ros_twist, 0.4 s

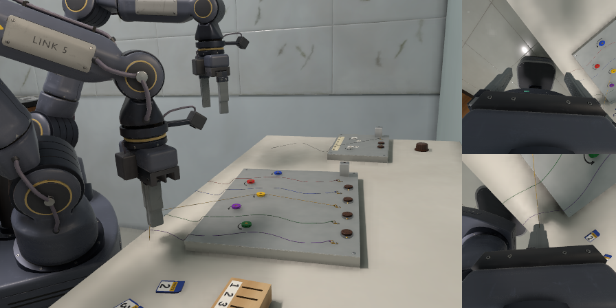R 211 -327 837, 0 2 -100, 22 -97 -1, 0. L 445 -1 951, 0 0 -100, 0 -100 0, 110. Camera 109 -913 1096, 36 89 -27, 92 -39 -6

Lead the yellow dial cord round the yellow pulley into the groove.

right_twist: {linear: {x: 0.094, y: -0.191, z: 0.000}, angular: {x: 0.01, y: -0.02, z: 1.04}}
right_gripper: {position: 0.000}
left_twist: {linear: {x: 0.000, y: -0.001, z: 0.000}, angular: {x: 0.00, y: 0.00, z: 0.00}}
left_gripper: {position: 0.110}
